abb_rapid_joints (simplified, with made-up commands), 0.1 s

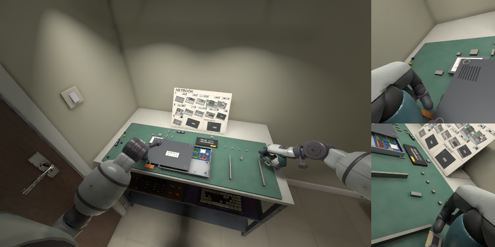R joints 65 63 -77 91 95 -37 -28, 661 -345 43, -3 6 -100, 71 71 2, 11, tips 24 35 133, 26 79 135, 9 53 85. L joints 9 33 -10 124 0 -95 68, 532 356 60, 7 -4 -100, -67 -74 -1, 10, tips 24 -37 133, 26 -80 135, 9 -54 93. Torso joints 553. Base. Head 13 41. Camera 130 18 722, 74 17 -65, 22 -98 0
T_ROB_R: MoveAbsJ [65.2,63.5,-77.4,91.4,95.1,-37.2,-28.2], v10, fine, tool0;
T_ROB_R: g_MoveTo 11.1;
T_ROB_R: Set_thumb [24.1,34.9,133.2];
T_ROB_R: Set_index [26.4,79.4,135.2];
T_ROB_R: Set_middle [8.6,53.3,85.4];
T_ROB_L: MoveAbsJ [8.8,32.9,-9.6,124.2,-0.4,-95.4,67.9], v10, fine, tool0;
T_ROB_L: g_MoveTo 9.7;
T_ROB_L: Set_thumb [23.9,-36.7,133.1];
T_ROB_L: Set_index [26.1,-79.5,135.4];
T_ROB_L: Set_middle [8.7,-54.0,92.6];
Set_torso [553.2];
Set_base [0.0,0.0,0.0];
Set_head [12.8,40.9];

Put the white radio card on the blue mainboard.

T_ROB_R: MoveAbsJ [67.1,60.2,-77.1,93.0,93.1,-41.4,-28.0], v300, fine, tool0;
T_ROB_R: g_MoveTo 0.0;
T_ROB_R: Set_thumb [25.1,37.8,131.6];
T_ROB_R: Set_index [27.0,75.5,133.7];
T_ROB_R: Set_middle [8.6,53.5,82.7];
T_ROB_L: g_MoveTo 10.2;
T_ROB_L: Set_thumb [23.8,-36.2,133.6];
T_ROB_L: Set_index [26.0,-79.6,135.5];
T_ROB_L: Set_middle [8.0,-54.5,92.5];
Set_base [0.0,-0.1,0.0];
